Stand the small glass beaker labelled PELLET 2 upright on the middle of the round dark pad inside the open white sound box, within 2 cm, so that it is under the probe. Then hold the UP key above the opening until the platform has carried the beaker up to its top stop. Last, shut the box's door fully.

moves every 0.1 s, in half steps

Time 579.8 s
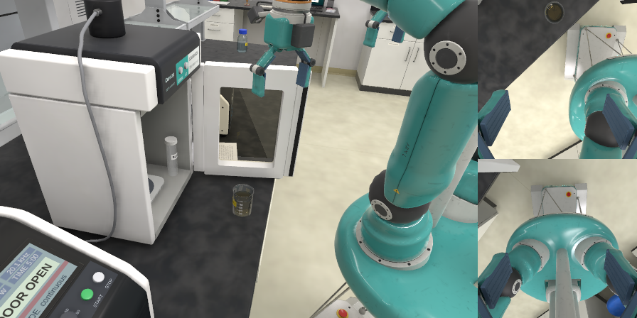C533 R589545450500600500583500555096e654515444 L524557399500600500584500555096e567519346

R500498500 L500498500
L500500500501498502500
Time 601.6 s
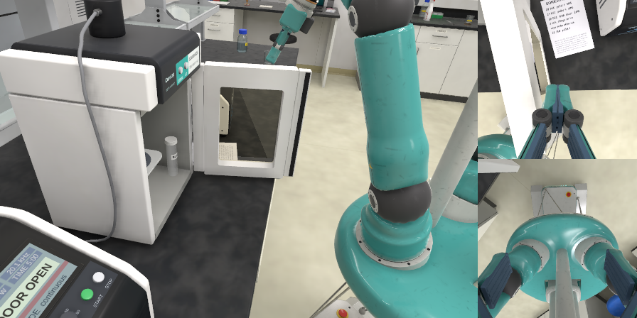C533 R589545450500600500583500555096e654515444 L526561466463592509526501597000e557518389

L501542515501502497500
L501532502
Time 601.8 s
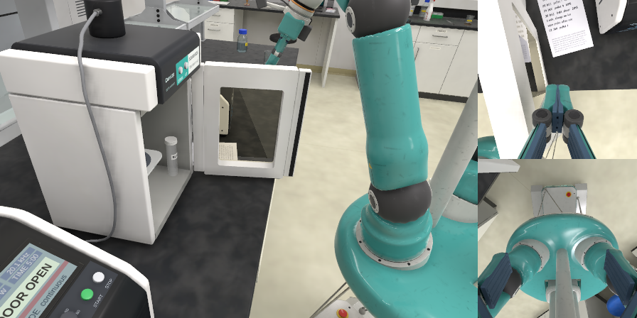C533 R589545450500600500583500555096e654515444 L526565467464593509527501596000e557519390

L500520496502500499500
hold
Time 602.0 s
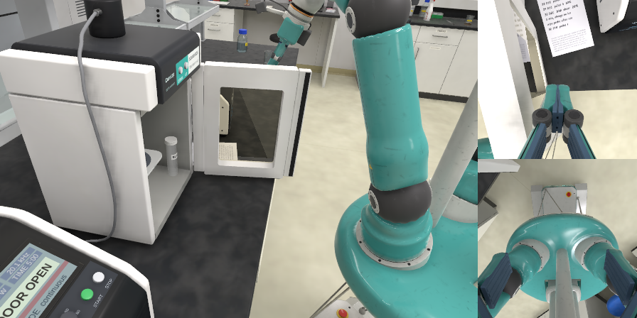C533 R589545450500600500583500555096e654515444 L526567466464593510526500596000e556519390

L501500497
hold
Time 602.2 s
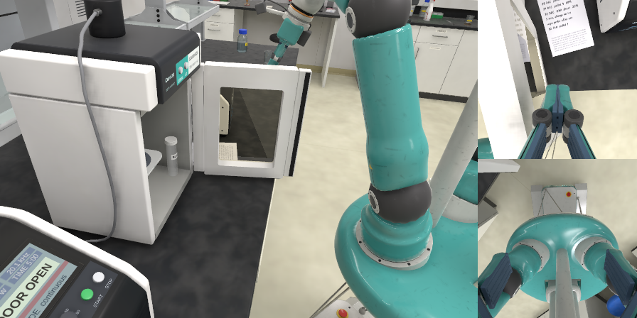C533 R589545450500600500583500555096e654515444 L526567466464593510526500596000e556519389

hold
L502496495
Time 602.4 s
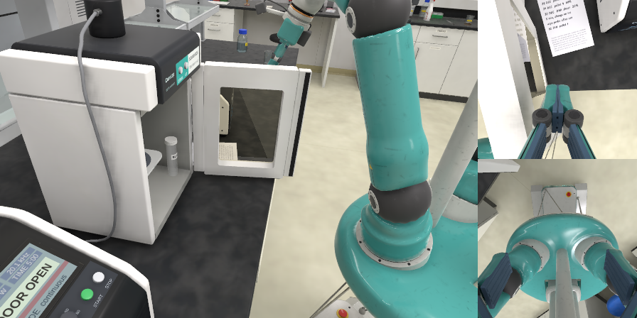C533 R589545450500600500583500555096e654515444 L526567466464593510526500596000e556519389

L502496487
L504496470
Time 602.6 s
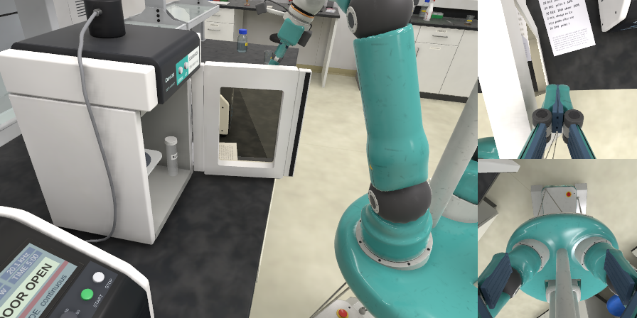C533 R589545450500600500583500555096e654515444 L526567464464593510526500596000e556518388

L506496451
L505494434
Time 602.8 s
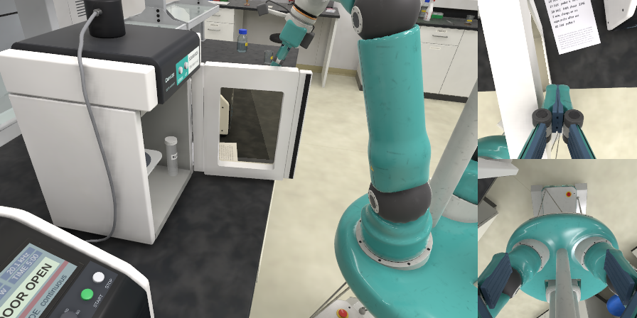C533 R589545450500600500583500555096e654515444 L527567458464593510526500596000e557518383

L503494421
L499496414
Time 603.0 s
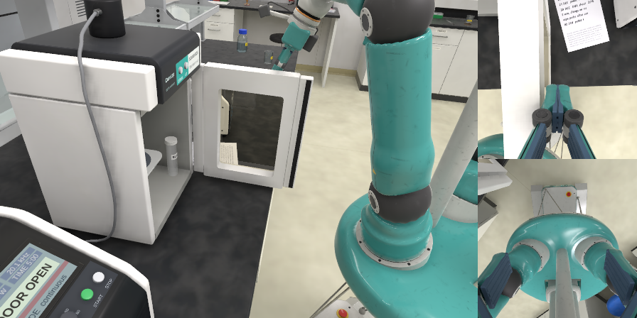C533 R589545450500600500583500555096e654515444 L527567450464593510527500596000e557517375

L492498411
L484498411
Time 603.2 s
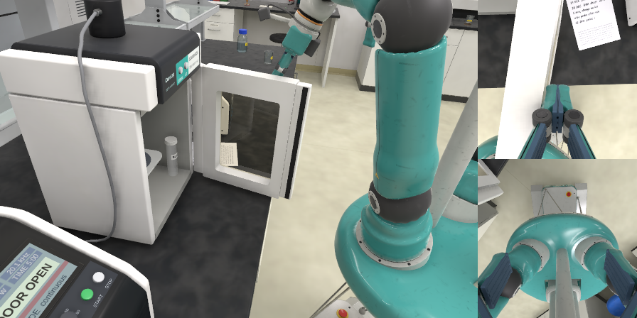C533 R589545450500600500583500555096e654515444 L526567442464593510527500596000e558517365

L477498415499498503500
L470498416499498507500
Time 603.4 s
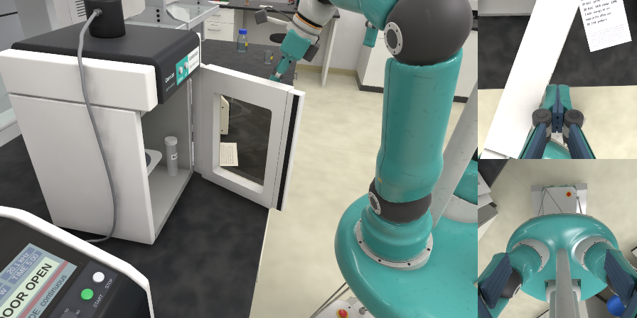C533 R589545450500600500583500555096e654515444 L523567431462592510526500597000e559518357

L465496419502500512500
L458496423504500516500
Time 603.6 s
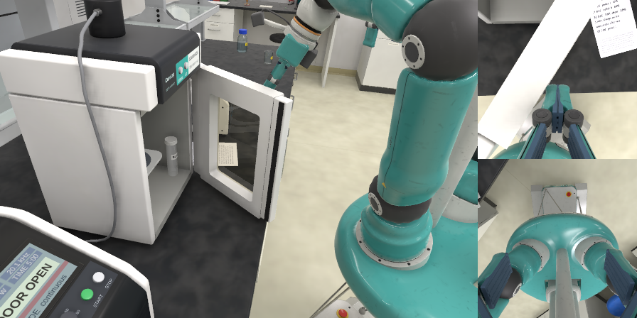C533 R589545450500600500583500555096e654515444 L519567422458590512526500597000e562519348

L453498426504500520500
L446500429505500522500
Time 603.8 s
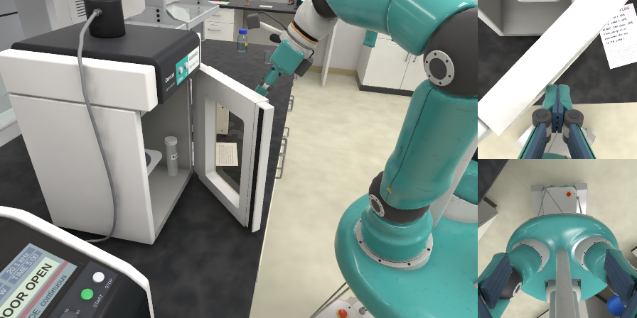C533 R589545450500600500583500555096e654515444 L513567414451586513526500596000e566521341

L440498435505500522500
L434498442505500522500
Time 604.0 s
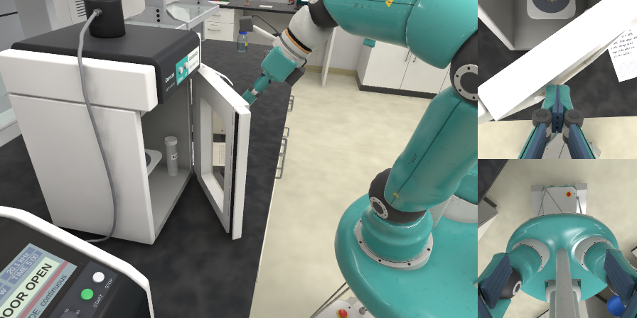C533 R589545450500600500583500555096e654515444 L506567407444581515526500596000e571523336

L432498450505500522500
L433498461504498520500
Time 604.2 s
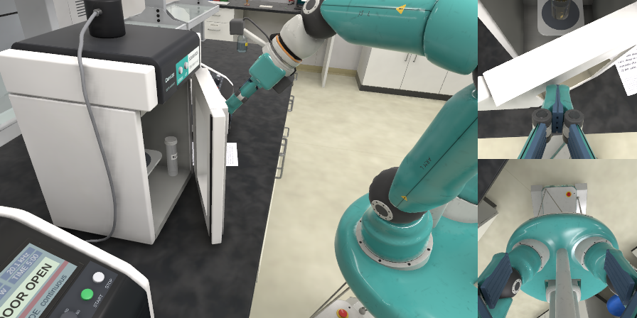C533 R589545450500600500583500555096e654515444 L501567403439578517527500596000e577522334

L437498468505498518500
L444498476504500516500
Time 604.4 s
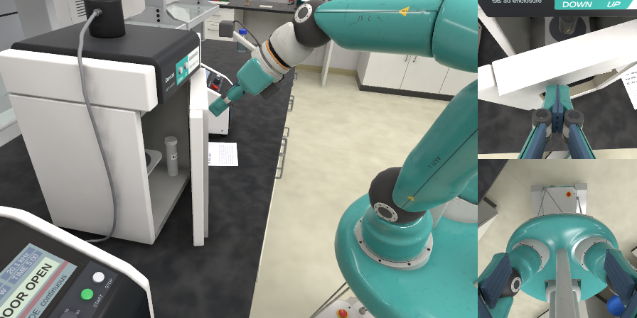C533 R589545450500600500583500555096e654515444 L492567399433572518526500597000e581521336

L449498482503500514500
L458498489503500510500
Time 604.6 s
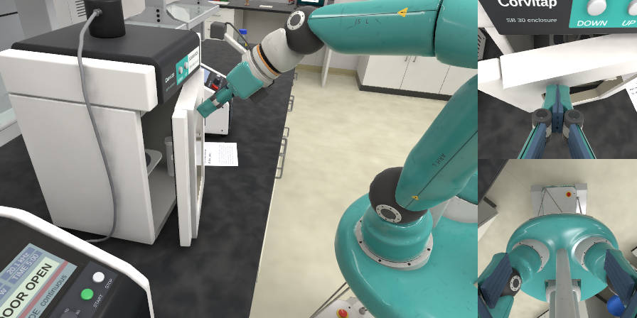C533 R589545450500600500583500555096e654515444 L487567397430569519526500597000e582520339

L462498493501500506500
L468498495502500504500
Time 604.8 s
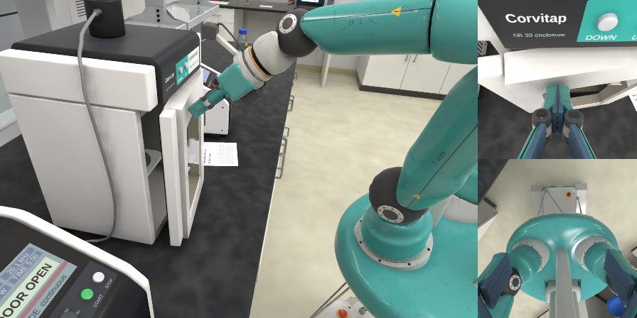C533 R589545450500600500583500555096e654515444 L484567397429568519526501596000e582519342

L471498497
L474498498
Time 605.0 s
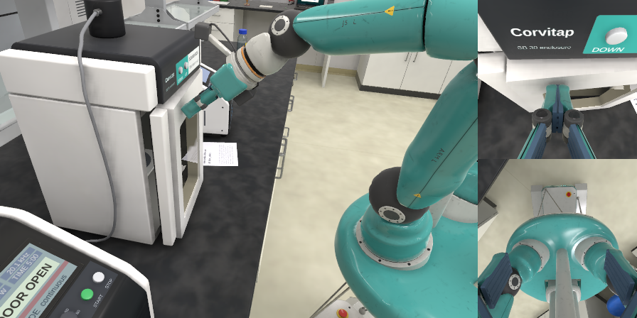C533 R589545450500600500583500555096e654515444 L481567396429567519526500597000e581518344

L478498498
L486496499
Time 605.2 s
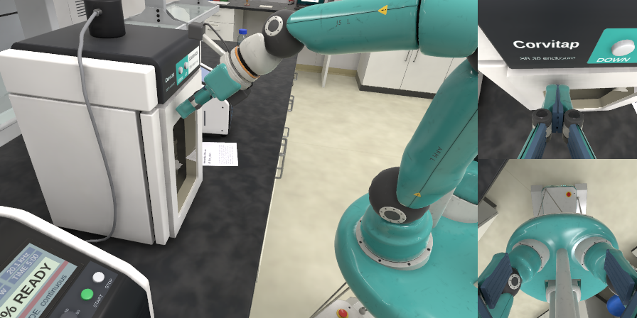C533 R589545450500600500583500555096e654515444 L478567396429567520526500596000e579518345

L493498499
L497498499
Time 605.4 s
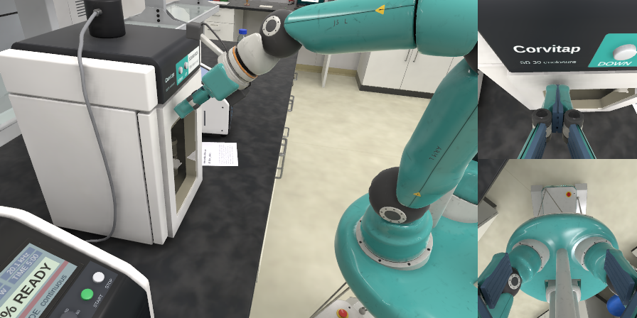C533 R589545450500600500583500555096e654515444 L478568396429567519526500596000e579517346

hold
hold
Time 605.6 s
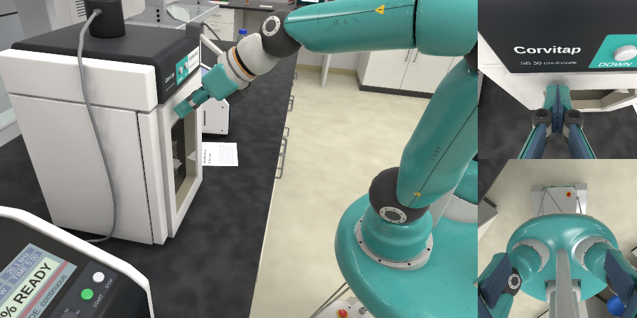C533 R589545450500600500583500555096e654515444 L477568396428567519526500597000e578517346

L508496498
L519492497500500500540
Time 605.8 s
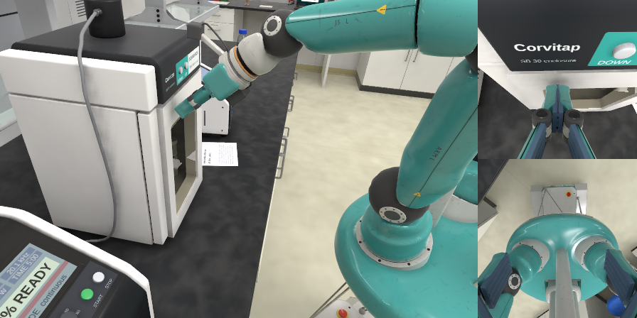C533 R589545450500600500583500555096e654515444 L478567396428567519526500597000e579517346

L535486493500500500540
L550480491500500500540
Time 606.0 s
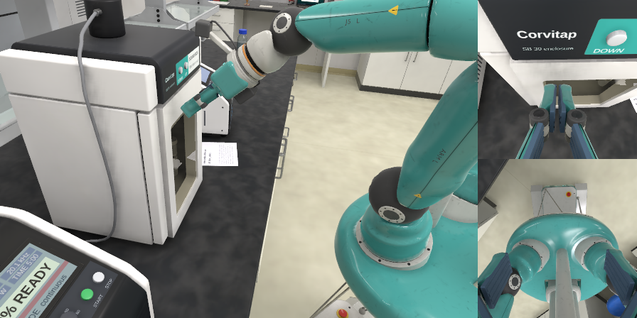C533 R589545450500600500583500555096e654515444 L483566395428567519526500597008e582518343

L560476488500500500540
L560476488500500500540
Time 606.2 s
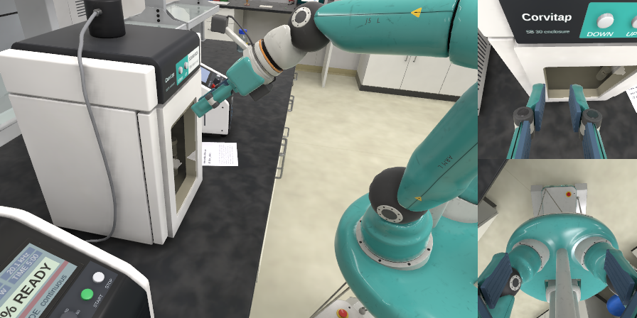C533 R589545450500600500583500555096e654515444 L489563394428567519526500597034e586520338

L544482492500500500540
L528488496499500498540
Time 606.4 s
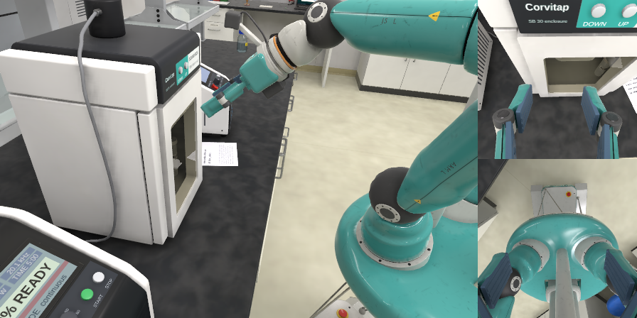C533 R589545449500600500583500555096e654515444 L494562393428567519526500597062e588523333

L512494498499500498540
L504496500500500500527
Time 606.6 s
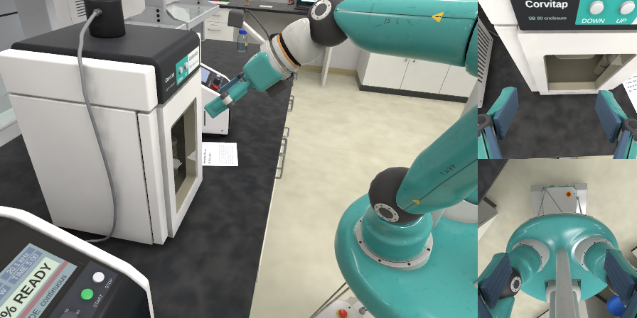C533 R589545450500600500583500555096e654515444 L495561393428567519526500597090e588524332

L500498500
hold
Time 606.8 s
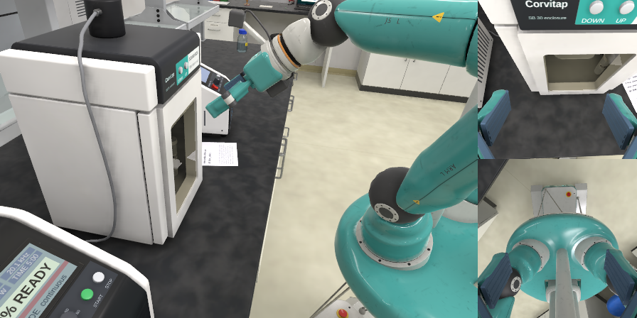C533 R589545450500600500583500555096e654515444 L495561393428567519526500597096e588524332

hold
hold
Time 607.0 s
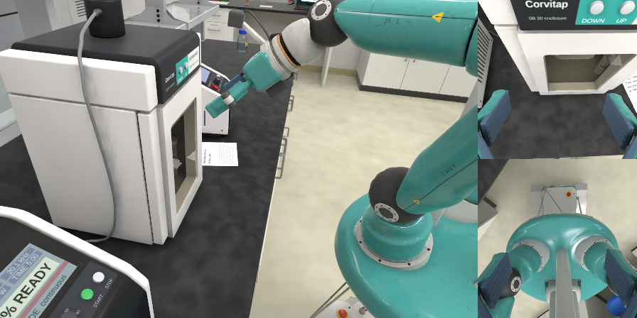C533 R589545450500600500583500555096e654515444 L495561393428567519526500597096e588524332

hold
hold
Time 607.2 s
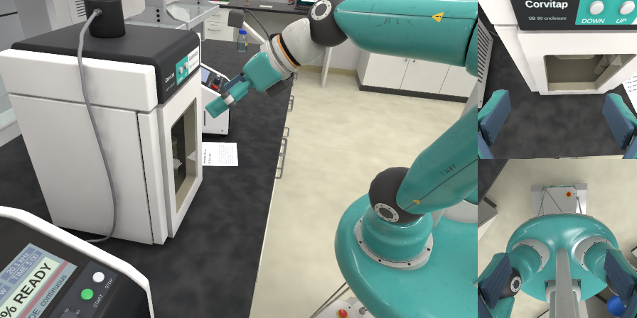C533 R589545450500600500583500555096e654515444 L495561393428567519526500597096e588524332

hold
hold
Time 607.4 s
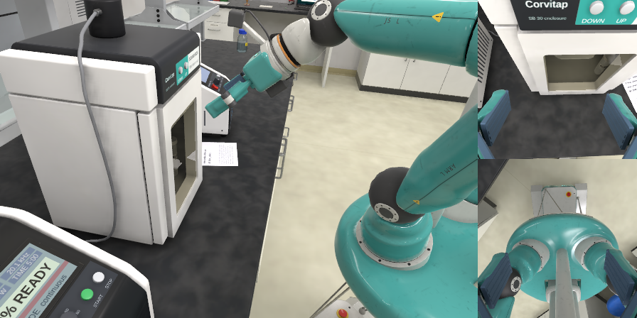C533 R589545450500600500583500555096e654515444 L495561393428567519526500597096e588524332

hold
hold
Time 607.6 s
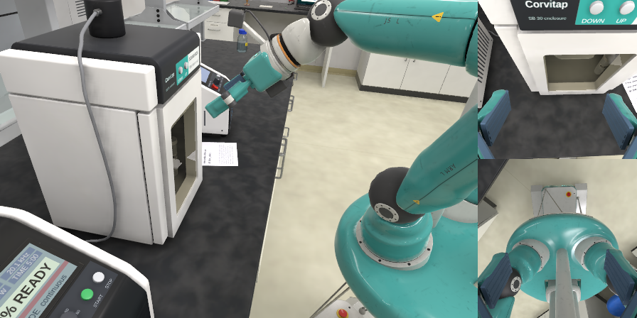C533 R589545450500600500583500555096e654515444 L495561393428567519526500597096e588524332

hold
hold
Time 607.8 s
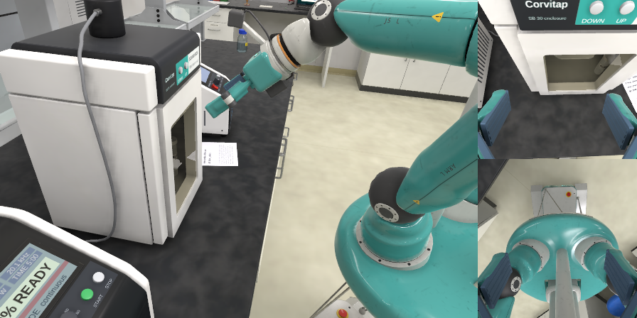C533 R589545450500600500583500555096e654515444 L495561393428567519526500597096e588524332

hold
hold
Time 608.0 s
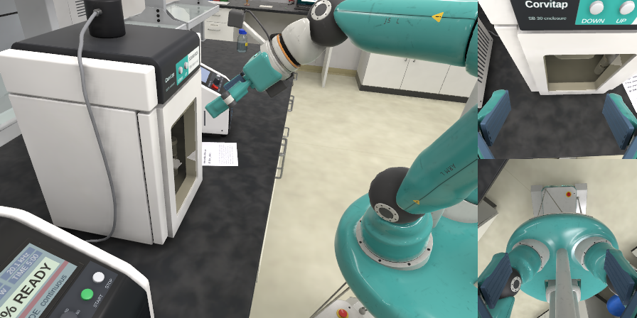C533 R589545450500600500583500555096e654515444 L495561393428567519526500597096e588524332

done
